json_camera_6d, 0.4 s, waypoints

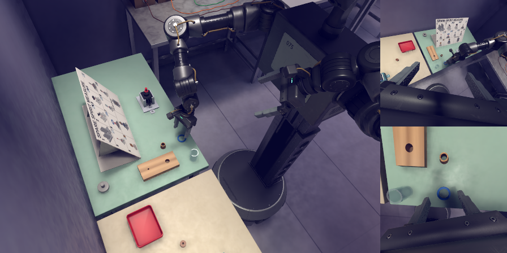R -43 19 1307, -20 66 73, -68 -62 38, 66. L 207 -87 786, -68 20 70, 19 -88 43, 110. Base. Camera 1162, 6 -57 -82
{"right": {"position": [-0.043, 0.019, 1.307], "rotation": [-0.706, 0.418, -0.571, -0.680, -0.625, 0.383], "gripper": 0.066}, "left": {"position": [0.207, -0.087, 0.786], "rotation": [-0.707, -0.426, -0.565, 0.188, -0.883, 0.430], "gripper": 0.110}, "base": [0.000, 0.000, 0.000]}

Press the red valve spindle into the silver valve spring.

{"right": {"position": [-0.043, 0.055, 1.356], "rotation": [-0.706, 0.418, -0.571, -0.680, -0.624, 0.384], "gripper": 0.066}, "left": {"position": [0.207, -0.088, 0.787], "rotation": [-0.707, -0.426, -0.564, 0.189, -0.883, 0.431], "gripper": 0.110}, "base": [0.000, 0.000, 0.000]}
